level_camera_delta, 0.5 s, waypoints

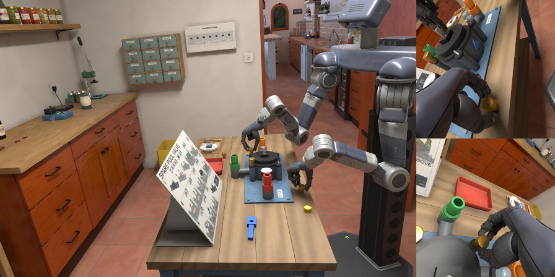R 148 551 1321, 0 100 0, -87 0 50, 16, tips 10 31 124, 25 62 125, 5 62 124, -10 43 56, -22 42 51. L 316 634 1086, 0 100 0, 48 0 -88, 35, tips 16 -22 124, 23 -72 126, 6 -72 125, -10 -40 66, -22 -39 59. Base. Camera 659, -3 34 94, 100 10 0

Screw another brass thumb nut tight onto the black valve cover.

R499481500500501500505t500498500i501504500m500504500r500499500l501499501 L500500500500500500485t499493500i500510500m500509500r500500500l501500500 B500500500
